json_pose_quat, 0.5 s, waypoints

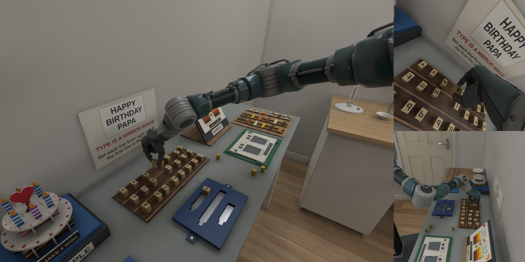R 620 -191 874, -1 0 -100, 97 -24 -1, 8, tips 15 30 124, 15 62 125, 7 44 66, -10 41 58, -22 41 53. Base. Camera 344 265 1284, 24 -84 -49, -96 -28 1
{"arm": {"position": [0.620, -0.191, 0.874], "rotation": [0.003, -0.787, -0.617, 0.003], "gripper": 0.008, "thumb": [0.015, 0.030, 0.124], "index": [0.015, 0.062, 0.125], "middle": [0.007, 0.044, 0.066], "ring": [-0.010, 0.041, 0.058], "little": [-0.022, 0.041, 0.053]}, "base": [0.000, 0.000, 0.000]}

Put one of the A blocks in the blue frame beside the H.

{"arm": {"position": [0.496, -0.158, 0.881], "rotation": [0.041, -0.798, -0.600, 0.031], "gripper": 0.000, "thumb": [0.016, 0.042, 0.121], "index": [0.017, 0.051, 0.122], "middle": [0.007, 0.044, 0.063], "ring": [-0.011, 0.042, 0.056], "little": [-0.022, 0.042, 0.051]}}
